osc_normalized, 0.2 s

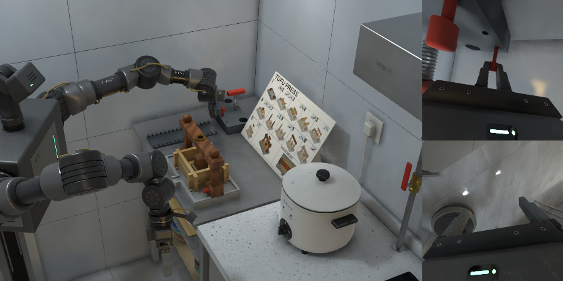R 548 -266 137, 11 -31 -94, 23 -92 33, 110. L 593 768 88, 6 84 -54, -100 7 0, 16. Base. Camera 777 -1365 1316, -8 82 -56, 100 9 0

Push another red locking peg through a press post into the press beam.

[0.000, 0.000, 0.000, 0.000, 0.000, 0.000, -1.00, 0.000, -0.008, 0.144, 0.000, 0.000, 0.000, 0.86, 0.000, 0.000, 0.000]
